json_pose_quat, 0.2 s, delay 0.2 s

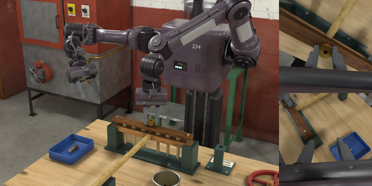R 500 -248 1073, 34 62 -71, 87 -49 -1, 48. L 472 0 1012, 0 0 -100, 45 -90 0, 27. Base. Camera 1561 557 1631, -81 -45 -38, -49 87 0
{"right": {"position": [0.500, -0.248, 1.073], "rotation": [0.195, -0.798, -0.466, -0.328], "gripper": 0.048}, "left": {"position": [0.472, 0.000, 1.012], "rotation": [0.000, -0.974, -0.229, 0.001], "gripper": 0.027}, "base": [0.000, 0.000, 0.000]}

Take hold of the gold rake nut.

{"left": {"position": [0.473, 0.000, 1.011], "rotation": [0.001, -0.973, -0.229, 0.001], "gripper": 0.037}}
